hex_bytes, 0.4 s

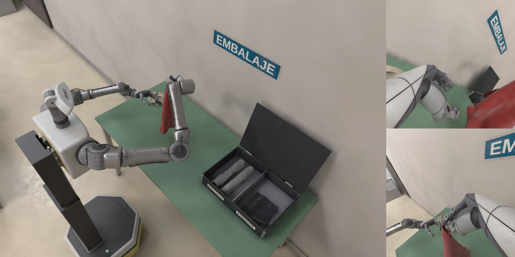R -115 1086 1304, -65 71 27, 38 0 93, 0, tips 18 49 134, 30 54 136, 6 54 137, -11 51 132. L -265 1397 1502, 61 21 -76, -78 0 -62, 50, tips 13 -18 134, 24 -84 136, 6 -84 136, -11 -84 131. Base. Camera 1603, 2 75 67, 100 -2 0

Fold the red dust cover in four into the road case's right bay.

8307CC82E99A80466AFFF80080080080080080080080080080080080080080080080080080085C800800800800800800800800800800800800800800800
